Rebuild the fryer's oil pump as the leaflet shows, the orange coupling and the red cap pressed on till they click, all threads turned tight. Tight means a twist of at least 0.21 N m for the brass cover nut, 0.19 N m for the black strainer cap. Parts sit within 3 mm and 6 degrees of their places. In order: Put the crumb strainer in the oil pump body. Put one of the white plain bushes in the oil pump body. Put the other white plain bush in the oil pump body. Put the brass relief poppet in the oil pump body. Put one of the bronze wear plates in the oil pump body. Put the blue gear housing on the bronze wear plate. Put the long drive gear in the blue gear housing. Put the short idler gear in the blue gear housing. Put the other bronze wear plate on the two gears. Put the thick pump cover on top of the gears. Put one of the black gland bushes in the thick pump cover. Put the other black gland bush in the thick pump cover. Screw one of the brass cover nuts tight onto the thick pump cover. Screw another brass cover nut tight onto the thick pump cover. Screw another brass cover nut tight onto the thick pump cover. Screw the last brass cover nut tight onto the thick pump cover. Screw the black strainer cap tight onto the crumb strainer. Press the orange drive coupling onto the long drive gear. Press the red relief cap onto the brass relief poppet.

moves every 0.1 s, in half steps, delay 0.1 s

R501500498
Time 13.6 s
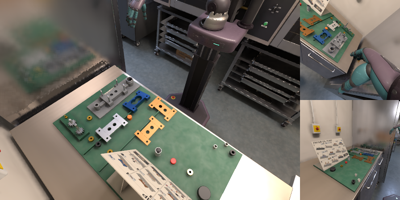C553 R487619487500600500439500420096t515488623i521606624m504606625r487607622l472604602e564508499

hold
Ri501500500r500489501l500498501
Ri502500500m501500500r500458494l502476507
Rm502500500r502437467l506446496
Rm502500500r503449447l507439468
Ri501500500r502476456l505461455
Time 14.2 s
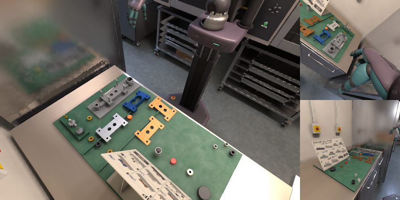C553 R487619487500600500440500420096t515488623i523605624m505606625r488551603l476563606e564508499

Rr501496479l501489465
Rl500501483
Rt500501500i500499500m500499500r500501495
R509498487t500512501i500485501m500488500r500501496l501500497
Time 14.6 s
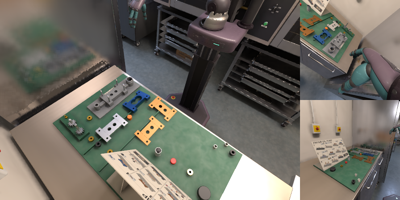C553 R487619487500600500440500420096t515488623i524605624m506606625r490539570l478539562e564508499

R519496466i500485501e509488468
R535492432500498500500t500514501i500487500m500488500e521480452
R550490400500496500500t500512500i500490500m500488500
R564488375500496500500t500506500i500495500m500489500
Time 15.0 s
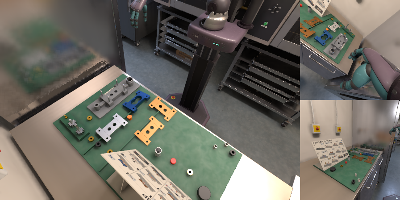C553 R490618480500600500440500420074t515502624i524589625m506593625r490540566l479539560e567505493

R572488359500496500500t500506500i500495500m500495500
R576488352500496500500t500502500i500499500
R577488350500496500500t500510500i500495500m500497500r500500498l500500499
R577488350500496500500t500501500i500499500m500499500r500500499
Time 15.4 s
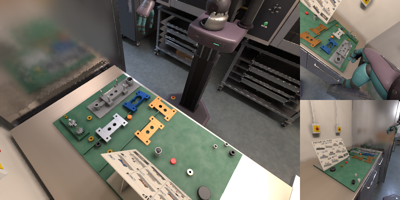C553 R501616458500600500442500419061t515509624i524583625m506585625r490540566l479539560e577501482

R576488352500496500500t500509499i500495499m500494499r500500499l500500499
R576488352500494500500t500498500i500501500m500499500r500500501l500500501
R576488352i500502500l500500501
R576486352498494499500
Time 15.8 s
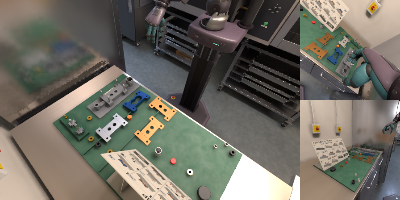C553 R513614433500600501444501417052t515514624i524581625m506581625r490540566l479539559e586500474

R576486352
R571486360497496500500
R562488374497496500500
R556488387
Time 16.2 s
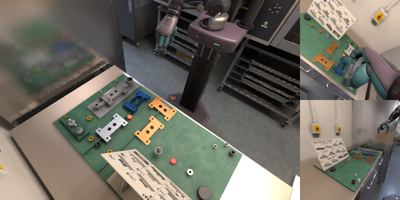C553 R525612410500600501446501416056t515511624i524583625m506582625r490540566l479539560e588500473

R551490396497498500500
R547490400497498500500
R547490403497498500500
R547490403
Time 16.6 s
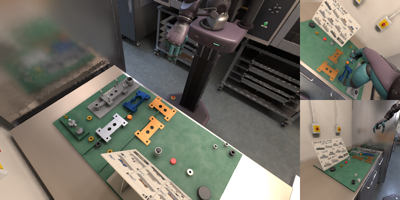C553 R534611393500600501448501415056t515511624i524583625m506582625r490540566l479539560e583500471

R552490397500496500500
R555490391
R560490380500496500500
R566488366
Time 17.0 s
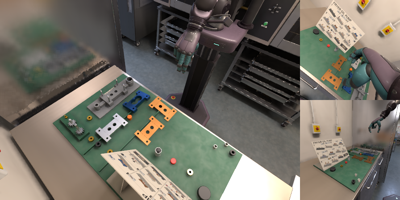C553 R542609376500600501449501414056t515511624i524583625m506582625r490540566l479539560e578501463

R571486358497496500500
R575486353499496502500e479526405
R576486352499496502500e480532401
R576486352499496502500
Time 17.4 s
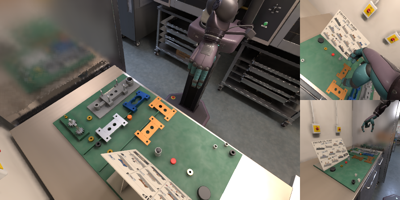C553 R553608353500600501451501413056t515511624i524583625m506582625r490540566l479539560e575505448

R575486356497496500500
R573486362497496500500
R563488379497496500500
R551490401
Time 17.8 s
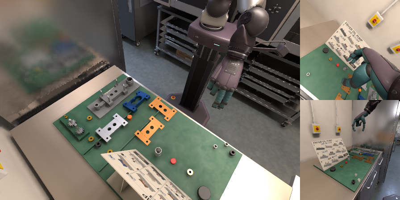C553 R565606329500600501453500412056t515511624i524583625m506582625r490540566l479539560e574512431

R534492437
R518494468
R506496490
hold
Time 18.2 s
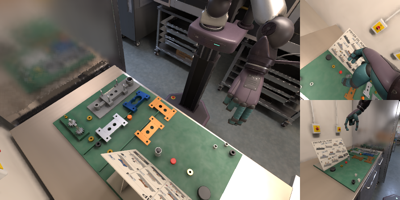C553 R571605318500600500454500411056t515511624i524583625m506582625r490540566l479539560e575516425

hold
hold
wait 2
R499496507
hold
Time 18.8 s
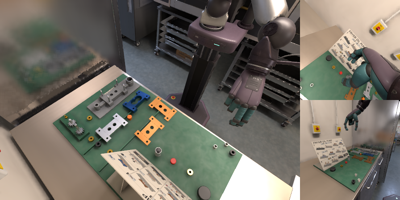C553 R571605318500600500454500411056t515511624i524583625m506582625r490540566l479539560e575516425

hold
hold
hold
B503496499
B511487497
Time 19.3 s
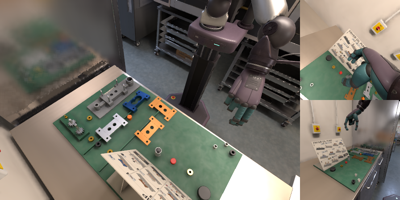C553 R571605319500600500454500411056t515511624i524583625m506582625r490540566l479539560e574515425

B520476494
B529466491
B534459489
B537456489
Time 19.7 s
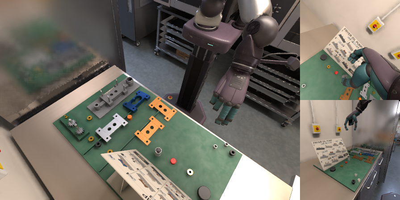C553 R552604319500600500452499412056t515511624i524583625m506582625r490540566l479539560e554515426

B536457489
B533460490
B528467492
B520476494
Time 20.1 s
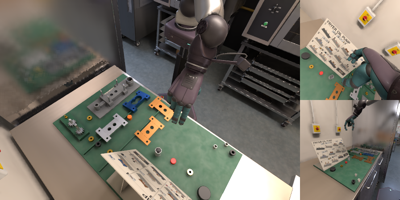C553 R522605319500600500449500414056t515511624i524583625m506582625r490540566l479539560e530515426

B510487496
hold
hold
hold
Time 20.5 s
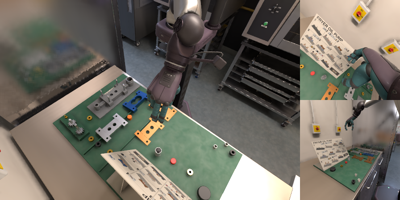C553 R515604320500600500448500414056t515511624i524583625m506582625r490540566l479539560e526515426

hold
hold
hold
hold
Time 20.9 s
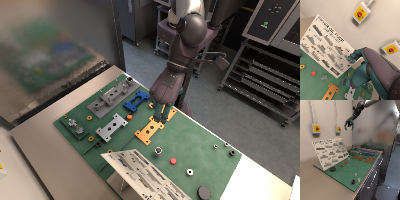C553 R515605320500600500448500414056t515511624i524583625m506582625r490540566l479539560e526515426

hold
hold
hold
R492498497
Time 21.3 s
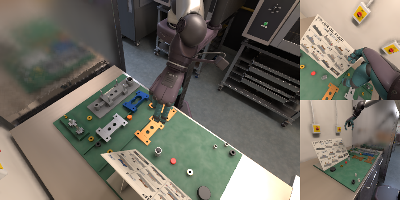C553 R515605320500600500448500414056t515511624i524583625m506582625r490540566l479539560e526515426

R489500491
R489500491
hold
hold
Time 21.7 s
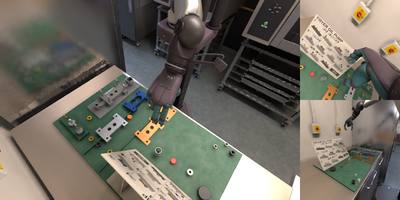C553 R514605318500600500448500414056t515511624i524583625m506582625r490540566l479539560e525516425

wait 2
R500502503
R500510503e497514498
R500520503e497524498
R499530504e498536499
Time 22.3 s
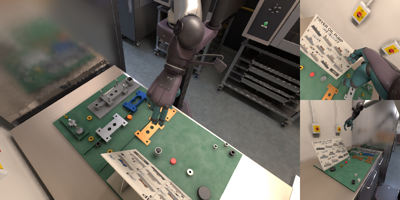C553 R514606318500600500448500414056t515511624i524583625m506582625r490540566l479539560e524518424

R499540504e498546499
R499550504e500554497
R500560503e501558496
R500564503e500560493
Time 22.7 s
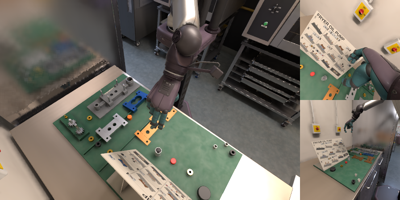C553 R514613318500600500448500414056t515511624i524583625m506582625r490540566l479539560e524526424

R500562503e501558496
R499560504e500558497
R499556504e500558497
R499556504e500558497
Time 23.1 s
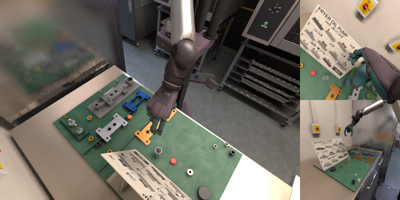C553 R514623318500600500449500414056t515511624i524583625m506582625r490540566l479539560e525535424

R499552504e498558499
R500554503e500558497
R500552503e498556499
R500550503e501556498
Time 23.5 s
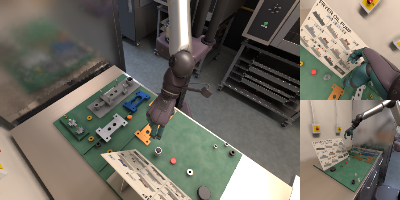C553 R514632318500600500448500414056t515511624i524583625m506582625r490540566l479539560e524544424

R500552503e501556498
R499552504e501556498
R499552504e498556499
R499554504e500556497
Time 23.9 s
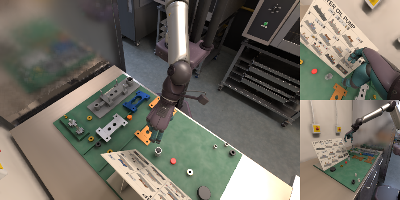C553 R514641318500600500448500414056t515511624i524583625m506582625r490540566l479539560e525553424

R500554503e500556497
R500552503e500556497
R500554503e500556497
R500552503e498556499
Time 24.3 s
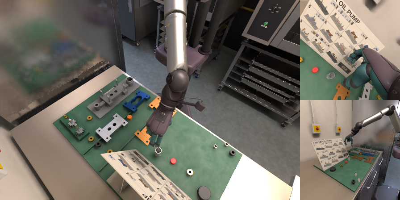C553 R514650318500600500448500414056t515511624i524583625m506582625r490540566l479539560e525562424

R499552504e500556497
R500550503e500556500
R500552503e501558498
R500556503e500560497
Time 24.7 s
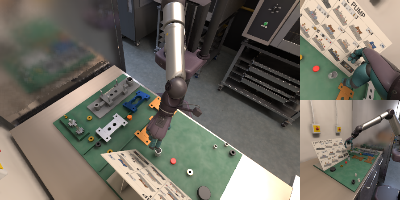C553 R514659318500600500448500414056t515511624i524583625m506582625r490540566l479539560e525571424

R500556503e500560497
R498556503e498558499
R498554503e500558497
R500552503e498556499
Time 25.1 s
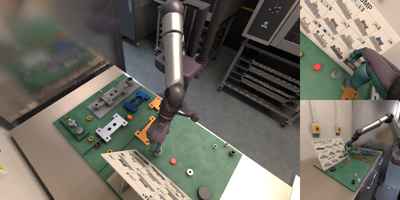C553 R514668318500600500448500414056t515511624i524583625m506582625r490540566l479539560e525580424

R500552503e500556497
R500548503e500554500
R500542503e499554502
R500532503e500546503
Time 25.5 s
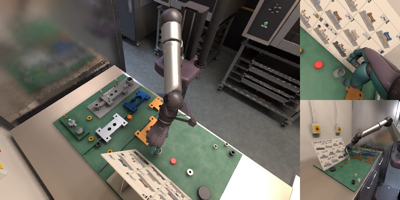C553 R514677318500600500448500414056t515511624i524583625m506582625r490540566l479539560e524589424

R500522503e499534502
Re500518500
hold
hold
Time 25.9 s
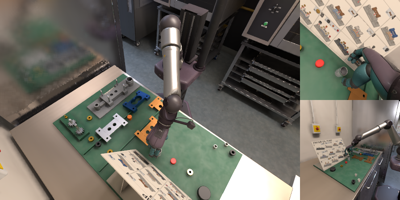C553 R514680318500600500448500414056t515511624i524583625m506582625r490540566l479539560e524593425

hold
R499522504t500505500i500495500m500495500
R498540506501500498500
R498548506t500505500i500495500m500495500
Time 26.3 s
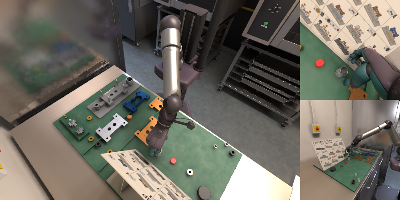C553 R514683318500600500449500414049t515515624i524579625m506579625r490540566l479539560e524593424

R496540505t500504500i500495500m500495500
R499526504t500504500i500495500m500495500
Rt500504500i500495500m500495500
Rt500504500i500495500m500495500
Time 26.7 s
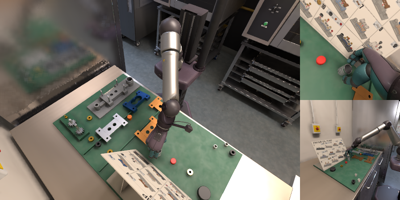C553 R513688318500600500449501414039t515519625i523573625m506573625r490540566l479539560e524594422

R499500502t500504500i500496500m500495500
R499498502t500504500i500495500m500495500
Rt500505500i500496500m500495500
Rt500505500i500496500m500495500
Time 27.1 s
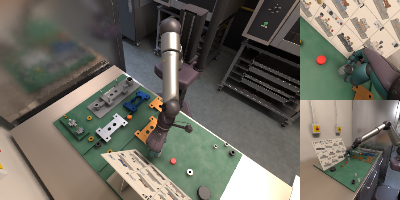C553 R513689318500600500448501414029t515524625i523568625m506567625r490540566l479539560e524595422

Rt500505500i500495500m500495500
Rt500499500i501500500m500495500
R499496504t500504499i500499499m500499499
R496484512t501509498i499498499m500498498r500500498l500500499
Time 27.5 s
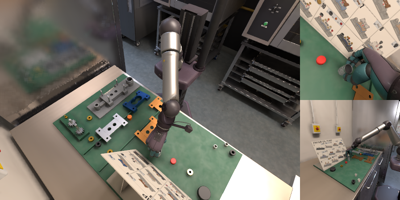C553 R513689318500600500448501414026t515524625i524566625m506563626r490540566l479539560e524595422

R491470528t501512497i499496499m500498498r500500497l501500497
R479460560t500509498
R468458594m500496499r500500497l501501497
R456458623i499495499r500500497l501500497
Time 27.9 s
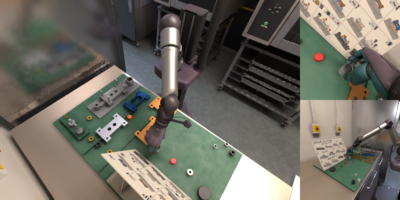C553 R511683326500600500448500414024t515527624i524567625m506564625r490540563l479539557e524590429

R450460641
R447462651t501509498i499494499m500495498r500500497l500500498
R446466655t501510498l500500498
R445468657t501511498m500494498r500501497l500500498
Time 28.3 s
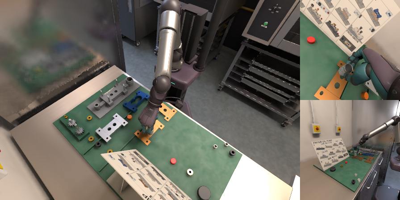C553 R502677349500600500448500414024t515526624i524567625m506564625r490540560l479540554e527581450

R445470657l500501498
R444472656r500501498
R444474656t501511497l500501499
R444476656
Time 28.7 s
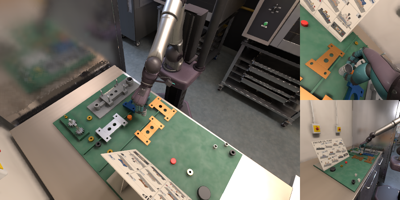C553 R493673374501600500448500414024t515526625i524566626m506564625r490541557l479541552e537576468

R446476655r499501499l500501499
R446476655
R445478654
R445480654i499494498r500502499
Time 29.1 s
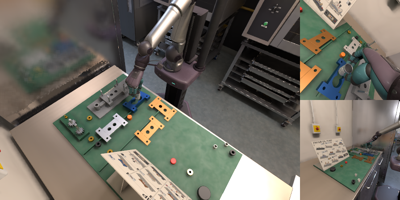C553 R484669399500600500448501415024t515527624i524566626m506564625r490542556l478542551e553577476

R445484654
R447490651
R451496644
R459508620
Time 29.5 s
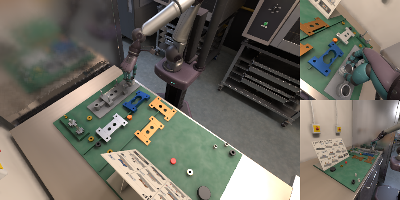C553 R475667423501600500448500414024t515526624i524566625m506564625r490543556l478542551e559578477

R468516591
R480516555
hold
hold
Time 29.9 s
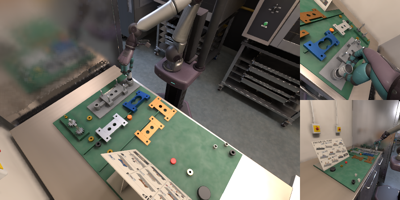C553 R471669434501600500449500414024t515526624i524566625m506564625r490543556l478542551e558577476

hold
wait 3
R498500499
R500502497
hold
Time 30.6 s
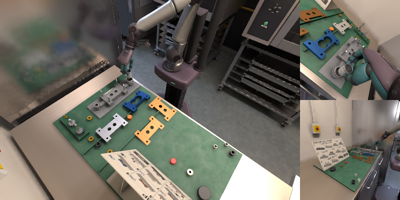C553 R470670435500600500448501414024t515526624i524566625m506564625r490543556l478542551e557577476

hold
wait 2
R502502501499500502500
R504504501
R506508499
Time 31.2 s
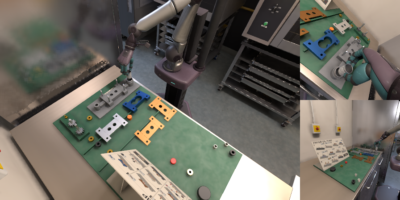C553 R470670434500600500448500414024t515526624i524566625m506564625r490543556l478542551e557577476

R504510501
R502514501
R500514503
R500514500
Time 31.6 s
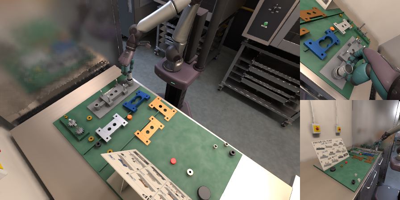C553 R471672434500600500448500414024t515526624i524566625m506564625r490543556l478542551e557577476

R500514500
R500514500
R499514502
R500514503
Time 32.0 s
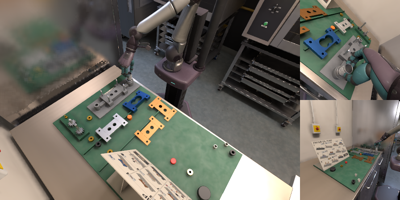C553 R471674434500600500448500414024t515526624i524566625m506564625r490543556l478542551e555577476

R502514501
R502514501
R500514500
R499514502
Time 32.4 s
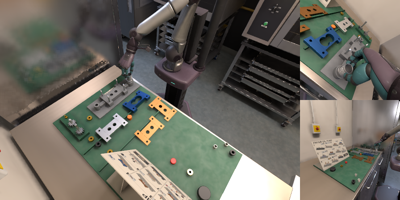C553 R471677434500600500448500414024t515526624i524566625m506564625r490543556l478542551e554577475

R500514500
R500514500
R502514501
R500514503
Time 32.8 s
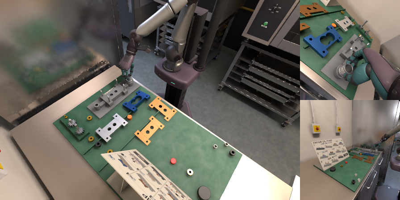C553 R471679434500600500449500414024t515526624i524566625m506564625r490543556l478542551e552576475

R500514503
R499514502
R500514500
R500514500
